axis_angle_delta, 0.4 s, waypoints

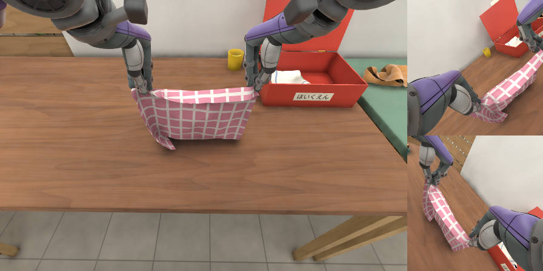R 518 -101 212, 0 0 -100, 89 45 0, 0, tips 14 39 125, 21 52 126, 4 50 126, -13 47 122. L 511 114 212, 0 -1 -100, -99 13 0, 0, tips 14 -38 125, 20 -50 126, 3 -49 126, -12 -47 122. Base. Head 0 49. Camera 191 0 427, 66 0 -75, 0 -100 0

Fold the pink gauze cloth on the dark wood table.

right position: -0.3 -0.4 3.2; rotation: -0.07 -0.01 -1.00 5.2; thumb: 0.2 1.5 -0.5; index: -0.1 -0.9 -0.3; middle: 0.1 -0.4 -0.2; ring: 0.0 0.0 0.0
left position: 0.1 0.0 3.3; rotation: 0.39 0.04 0.92 1.4; thumb: 0.2 -1.6 -0.6; index: 0.0 1.0 -0.4; middle: 0.1 0.4 -0.2; ring: 0.0 0.0 0.0
